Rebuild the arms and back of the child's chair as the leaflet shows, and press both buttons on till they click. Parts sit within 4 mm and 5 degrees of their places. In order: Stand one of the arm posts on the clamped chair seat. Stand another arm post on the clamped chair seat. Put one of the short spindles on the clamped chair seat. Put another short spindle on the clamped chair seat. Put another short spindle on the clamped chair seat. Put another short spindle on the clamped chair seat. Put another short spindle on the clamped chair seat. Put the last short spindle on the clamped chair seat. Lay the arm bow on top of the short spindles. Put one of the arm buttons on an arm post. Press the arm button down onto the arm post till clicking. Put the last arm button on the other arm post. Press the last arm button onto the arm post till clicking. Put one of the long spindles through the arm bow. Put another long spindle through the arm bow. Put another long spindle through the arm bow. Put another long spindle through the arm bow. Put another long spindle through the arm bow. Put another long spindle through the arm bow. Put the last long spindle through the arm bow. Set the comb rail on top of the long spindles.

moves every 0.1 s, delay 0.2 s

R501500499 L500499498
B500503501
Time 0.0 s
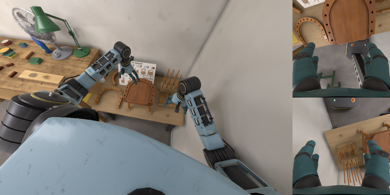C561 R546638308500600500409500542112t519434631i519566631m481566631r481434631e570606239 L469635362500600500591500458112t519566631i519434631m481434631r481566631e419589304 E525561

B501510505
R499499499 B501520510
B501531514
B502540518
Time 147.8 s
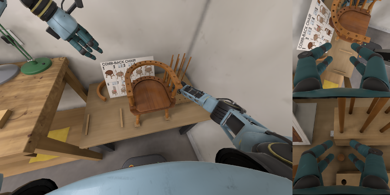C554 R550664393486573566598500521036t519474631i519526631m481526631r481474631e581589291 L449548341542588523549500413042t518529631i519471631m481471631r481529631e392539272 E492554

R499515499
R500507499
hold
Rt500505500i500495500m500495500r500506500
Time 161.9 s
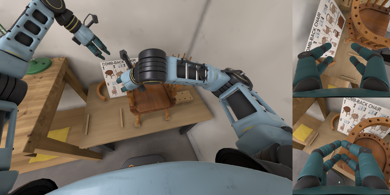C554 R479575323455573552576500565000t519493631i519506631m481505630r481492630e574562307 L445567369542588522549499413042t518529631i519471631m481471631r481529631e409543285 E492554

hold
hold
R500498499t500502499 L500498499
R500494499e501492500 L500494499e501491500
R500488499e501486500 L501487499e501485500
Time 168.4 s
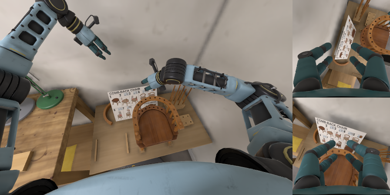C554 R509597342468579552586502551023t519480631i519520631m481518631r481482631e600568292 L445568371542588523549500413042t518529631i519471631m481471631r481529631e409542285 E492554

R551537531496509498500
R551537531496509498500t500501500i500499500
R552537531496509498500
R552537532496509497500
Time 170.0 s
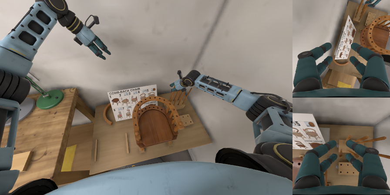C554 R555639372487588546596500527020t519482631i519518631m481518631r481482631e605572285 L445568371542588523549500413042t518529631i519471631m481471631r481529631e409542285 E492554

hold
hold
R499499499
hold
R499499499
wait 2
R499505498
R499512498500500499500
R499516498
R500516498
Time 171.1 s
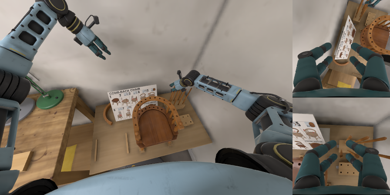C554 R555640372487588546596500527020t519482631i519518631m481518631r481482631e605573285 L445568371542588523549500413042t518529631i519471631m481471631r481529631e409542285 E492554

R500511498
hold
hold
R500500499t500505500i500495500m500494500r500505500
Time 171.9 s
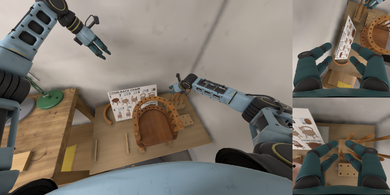C554 R555645371488588546596499527012t519486631i519514631m481514631r481486631e603575285 L445568371542588523549500413042t518529631i519471631m481471631r481529631e409542285 E492554

Rt500505500i500495500m500494500r500505500
Rt500505500i500495500m500499499r500500499
Rt500505500i500495500r500500499
R499499499t500501499i500498499m500494498r500505498
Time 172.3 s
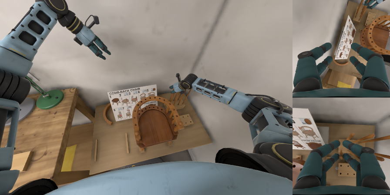C554 R555645371488588546596499527001t519492631i519509631m481511632r481488632e604575285 L445568371542588523549500413042t518529631i519471631m481471631r481529631e409542285 E492554

R499495499t500502498i500496498m500491497r500509497
R499490499
R500484499
R500479499
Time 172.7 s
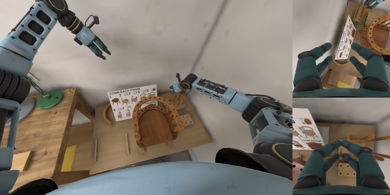C554 R555645371488588546596499527000t519493631i519507631m481510632r481488631e604575285 L445568371542588523549500413042t518529631i519471631m481471631r481529631e409542285 E492554

R500470499
R500464499
R500464499
R500469499
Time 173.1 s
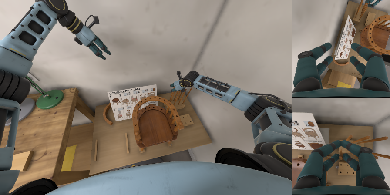C554 R555638371488588546596499526000t519494630i519507631m481510632r481488631e606572284 L445568371542588523549500413042t518529631i519471631m481471631r481529631e409542285 E492554

R499481498
R499490499
hold
hold
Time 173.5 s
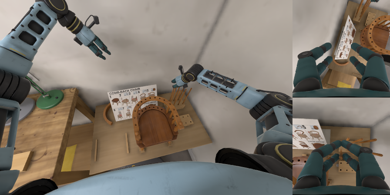C554 R555629371488588546596499527000t519494630i519507631m481510632r481488631e607570284 L445568371542588523549500413042t518529631i519471631m481471631r481529631e409542285 E492554

hold
hold
hold
R500489498
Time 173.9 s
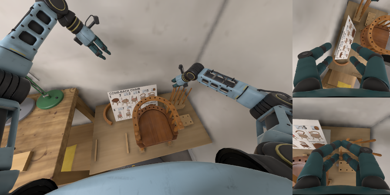C554 R555628371488588546596499527000t519494630i519507631m481510632r481488631e607569284 L445568371542588523549500413042t518529631i519471631m481471631r481529631e409542285 E492554

R499477498
R498460499e503485503
R497448499
R494439499500499500500
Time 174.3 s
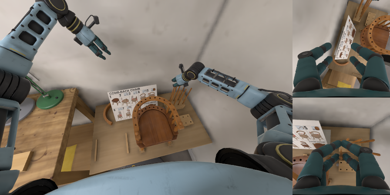C554 R555624371488588546596500526000t519494630i519507631m481510632r481488631e608568284 L445568371542588523549500413042t518529631i519471631m481471631r481529631e409542285 E492554

R490434498500498500500
R486432497500497500500
R480432496500496500500
R473434496500494500500
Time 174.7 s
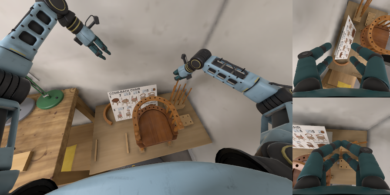C554 R553605371487588546596500528000t519494630i519507631m481510632r481488631e608562286 L445568371542588523549500413042t518529631i519471631m481471631r481529631e408542285 E492554

R466437495500493500500
R459443494500491500500e475483525
R452449493499490500500e470481527
R447455492500488500500
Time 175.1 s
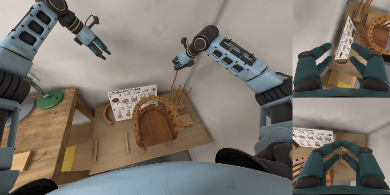C554 R544584370484588546594500534000t519494630i519507631m481510632r481488631e602557293 L445568371542588523549500413042t518529631i519471631m481471631r481529631e408542285 E492554

R443459489500487500500
R443462484500487500500
R443463479500487501500
R446463474500486501500
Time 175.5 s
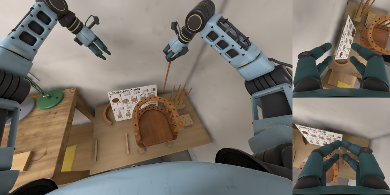C554 R527569368479588543589500546000t519494630i519507631m481510632r481488631e592551301 L445568370542588523549500413042t518529631i519471631m481471631r481529631e409542285 E492554

R449462469500486501500
R453462464500486500500
R455463459500486500500e473479508
R459464455500486500500
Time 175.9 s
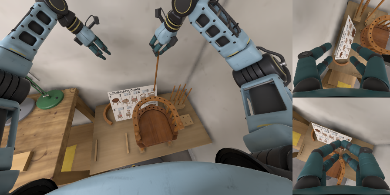C554 R509557360472588539581500559000t519494630i519507631m481510632r481488631e581546306 L445568370542588523549500413042t518529631i519471631m481471631r481529631e409542285 E492554

R462467452500486501500
R464474451500487501500
R466485452500488501500
R471503460500490500500
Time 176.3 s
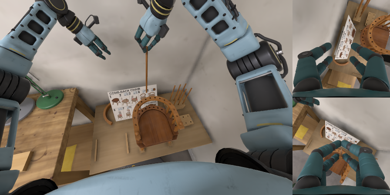C554 R496545345466588534571500571000t519494630i519507631m481510632r481488631e574539307 L445568370542588523549500413042t518529631i519471631m481471631r481529631e409542285 E492554

R479520470499492500500
R488530482
R495531490499497501500
R499526495
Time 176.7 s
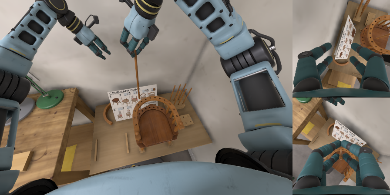C554 R486547333463588530563499578000t519494630i519507631m481510632r481488631e570541309 L445568371542588523549500413042t518529631i519471631m481471631r481529631e409542285 E492554

R500519497
R501511498
hold
hold
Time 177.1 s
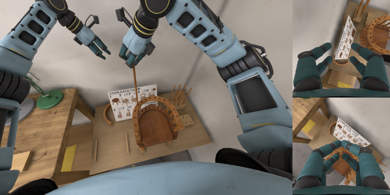C554 R485554332462588529561500579000t519494630i519507631m481510632r481488631e572545308 L445568370542588523549500413042t518529631i519471631m481471631r481529631e409542285 E492554

hold
hold
hold
hold
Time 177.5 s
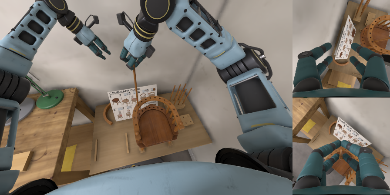C554 R485556332462588529561501579000t519494630i519507631m481510632r481488631e572546308 L445568371542588523549500413042t518529631i519471631m481471631r481529631e409542285 E492554

hold
R501500499
hold
hold
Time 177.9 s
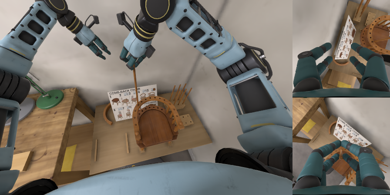C554 R485556332462588529561501579000t519494630i519507631m481510632r481488631e572546308 L445568370542588523549500413042t518529631i519471631m481471631r481529631e409542285 E492554

hold
R502502500
R502506501
R502508501
R502509500
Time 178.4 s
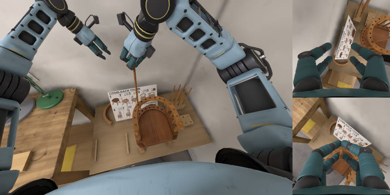C554 R486556332462588529561501579000t519494630i519507631m481510632r481488631e573546308 L445568370542588523549500413042t518529631i519471631m481471631r481529631e409542285 E492554

R501506499
hold
hold
hold
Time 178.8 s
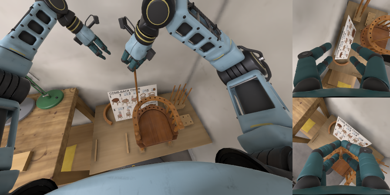C554 R486559332462588529561501579000t519494630i519507631m481510632r481488631e573548308 L445568370542588523549500413042t518529631i519471631m481471631r481529631e409542285 E492554

R501508498
R500517498
R500531498
R500542498e509518497
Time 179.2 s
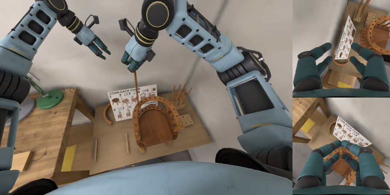C554 R486561332462588529561500579000t519494630i519507631m481510632r481488631e574549308 L445568371542588523549500413042t518529631i519471631m481471631r481529631e409542285 E492554

R500551497
R500555497
R500552496
R500546496
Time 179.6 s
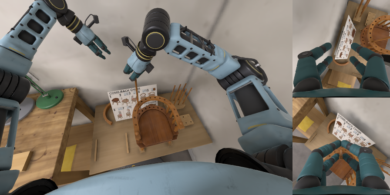C554 R485576332462588529561500579000t519494630i519507631m481510632r481488631e577555307 L445567370542588523549500413042t518529631i519471631m481471631r481529631e409541285 E492554

R500539497
R500532498
R501527498
R501521499
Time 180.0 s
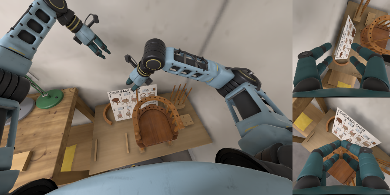C554 R485590331462588529561500579000t519494630i519507631m481510632r481488631e579562305 L445567370542588523549500413042t518529631i519471631m481471631r481529631e409541285 E492554

R501514499
hold
hold
hold
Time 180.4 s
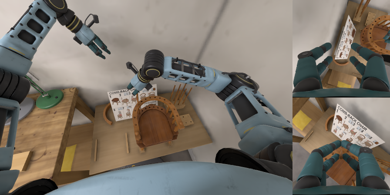C554 R485596331462588529561501579000t519494630i519507631m481510632r481488631e580565304 L445567371542588523549500413042t518529631i519471631m481471631r481529631e409541285 E492554

hold
Rt500501500i500498499m500494498r500506498
Rt500496501i500503500m500499499r500501499
Rt500490500i500509500m500506499r500496499
Rt500489500i500511500m500508499r500494499
Rt500492500m500508499r500494499
Rm500505500r500496500
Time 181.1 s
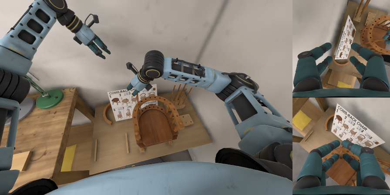C554 R485596331462588529561500579011t519486631i519513631m481514631r481486631e580565304 L445567371542588523549500413042t518529631i519471631m481471631r481529631e409541285 E492554

Rm500502500
hold
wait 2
R500495498
R500485498
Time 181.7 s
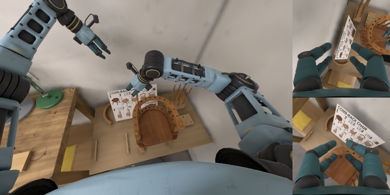C554 R485596331462588529561500579020t519482631i519518631m481518631r481482631e580565304 L445567371542588523549500413042t518529631i519471631m481471631r481529631e409541285 E492554

R506478502500501500500
R517474507500504500500
R531483514500507500500e522490493
R543500520500509500500e531495487
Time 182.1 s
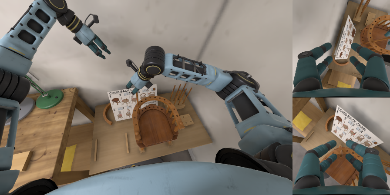C554 R487590332462588530562500578020t519482631i519518631m481518631r481482631e581563304 L445567371542588523549500413042t518529631i519471631m481471631r481529631e409541285 E492554

R551515525500511500500
R555525527500512500500
R556527528501513499500
R556528527500513499500
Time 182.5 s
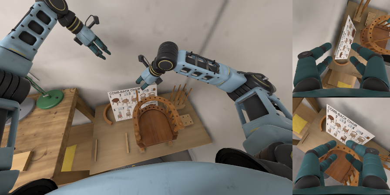C554 R502593340465588534571501571020t519482631i519518631m481518631r481482631e592563299 L445568371542588523549500413042t518529631i519471631m481471631r481529631e409542285 E492554

R556528527500513499500
R556528527500513500500
R556528528501513499500e523499479
R556527528501513499500
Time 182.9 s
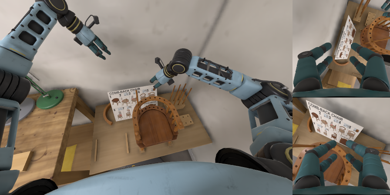C554 R520603350471588538580501560020t519482631i519518631m481518631r481482631e602565291 L445568371542588523549500413042t518529631i519471631m481471631r481529631e409542285 E492554

R556527528501513499500
R556528527500513500500
R556528527500513500500
R556528527500513500500
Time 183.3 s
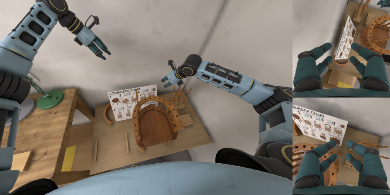C554 R538612359477588542588500547020t519482631i519518631m481518631r481482631e608565285 L445568371542588523549500413042t518529631i519471631m481471631r481529631e409542285 E492554

R554529527501513499500
R553532526501513499500
R546537523501511499500
R536543517501509500500
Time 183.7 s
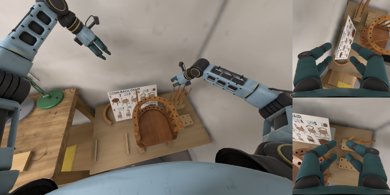C554 R554621368482588544593501536020t519482631i519518631m481518631r481482631e610566282 L445568371542588523549500413042t518529631i519471631m481471631r481529631e408542285 E492554

R523543511e493511504
R512537505
R504526501
R500514499500501499500
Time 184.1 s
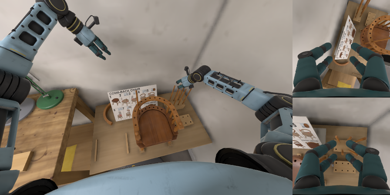C554 R567636374487588546596501527020t519482631i519518631m481518631r481482631e609569282 L445568371542588523549500413042t518529631i519471631m481471631r481529631e408542285 E492554

hold
hold
hold
hold
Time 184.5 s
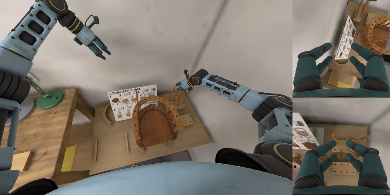C554 R567640374488588546597500526020t519482631i519518631m481518631r481482631e608570282 L445568371542588523549500413042t518529631i519471631m481471631r481529631e409542285 E492554

hold
hold
R498498499
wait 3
R500506498
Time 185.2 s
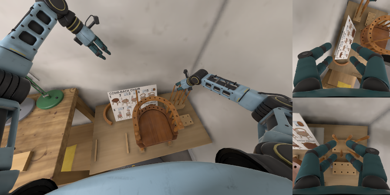C554 R567639374488588546597500526020t519482631i519518631m481518631r481482631e608570283 L445568371542588523549500413042t518529631i519471631m481471631r481529631e409542285 E492554

R500512498
R500517498
R500516499
R500512499
R500506499501500500500
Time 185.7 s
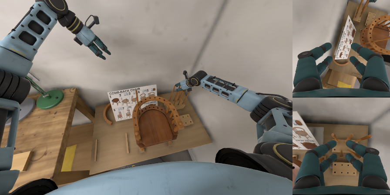C554 R567643374488588546597500526020t519482631i519518631m481518631r481482631e607572283 L445568371542588523549500413042t518529631i519471631m481471631r481529631e409542285 E492554

hold
Rt500505500i500496500m500496500r500504500
hold
Rm500496500r500504500
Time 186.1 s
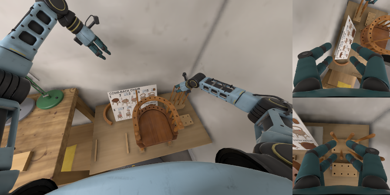C554 R567646374488588547597500526020t519482631i519518631m481518631r481482631e606573283 L445568371542588523549500413042t518529631i519471631m481471631r481529631e409542285 E492554

Rt500505500i500496500m500496500r500504500
Rt500505500i500496500m500496500r500504500
Rt500505500m500496500r500504500
Rt500505500i500496500m500496500r500504500
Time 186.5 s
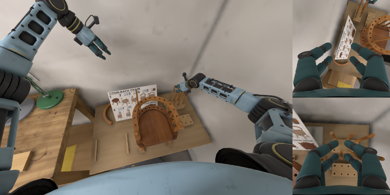C554 R567646374488588547597500526009t519488631i519514631m481513631r481487631e606573283 L445568371542588523549500413042t518529631i519471631m481471631r481529631e409542285 E492554

Rt500505500i500496500m500501500r500499500
Ri500496500m500501500r500499500
Ri500496501
R499498499i500496500
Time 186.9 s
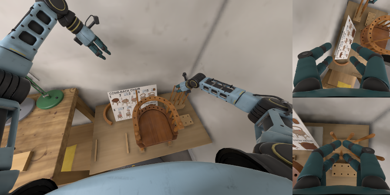C554 R567646374488588547597500526000t519494631i519509631m481512631r481488631e606573283 L445568371542588523549500413042t518529631i519471631m481471631r481529631e409542285 E492554

R499495499i500499499m500498499r500502499
R499490499t500504498i500495497m500494498r500506498
R500484499t500505498
R500479499
